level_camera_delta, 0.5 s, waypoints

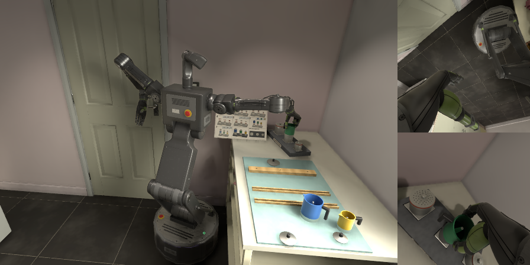R 663 641 1506, -1 100 1, 91 0 41, 59, tips 15 11 125, 24 85 125, 7 85 125, -10 42 57, -22 42 51. L -406 623 1568, -3 30 -95, 14 -94 -30, 96, tips 15 12 123, 21 -106 124, 4 -106 125, -13 -107 122, -28 -104 102. Base. Camera 785, 1 42 91, 100 -2 0

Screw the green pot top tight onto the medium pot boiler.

R500501500499594500485t500510499i499492500m500493499r500500500l501499501 L500500500500500500500 B500500500
